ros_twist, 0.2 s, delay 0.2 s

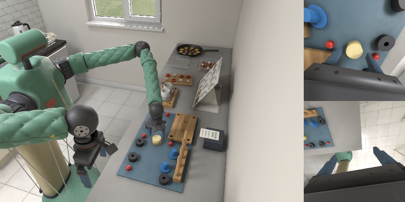R 653 -489 1311, 0 0 -100, 0 -100 0, 110. L 747 45 933, 0 0 -100, -99 13 0, 73. Base. Camera 935 -865 1900, -18 78 -60, 98 21 -3

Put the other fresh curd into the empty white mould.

right_twist: {linear: {x: 0.000, y: 0.001, z: 0.000}, angular: {x: 0.00, y: 0.00, z: 0.00}}
right_gripper: {position: 0.110}
left_twist: {linear: {x: 0.000, y: 0.000, z: 0.000}, angular: {x: 0.00, y: 0.00, z: 0.00}}
left_gripper: {position: 0.073}
cmd_vel: {linear: {x: 0.000, y: 0.000}, angular: {z: 0.00}}
